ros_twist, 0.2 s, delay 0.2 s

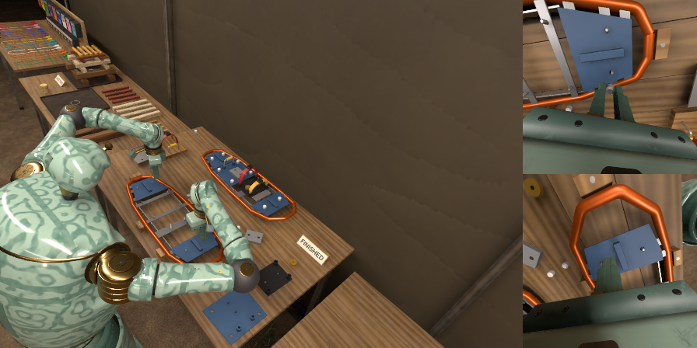R 444 -177 908, 0 0 -100, -96 27 0, 0. L 528 223 900, 0 0 -100, 48 88 0, 15. Base. Camera -77 -744 1829, 64 45 -62, 65 -75 12

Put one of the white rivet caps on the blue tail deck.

right_twist: {linear: {x: -0.008, y: 0.027, z: -0.012}, angular: {x: 0.00, y: 0.00, z: 0.00}}
right_gripper: {position: 0.000}
left_twist: {linear: {x: -0.013, y: 0.007, z: -0.014}, angular: {x: 0.00, y: 0.00, z: 0.09}}
left_gripper: {position: 0.000}
cmd_vel: {linear: {x: 0.000, y: 0.000}, angular: {z: 0.00}}
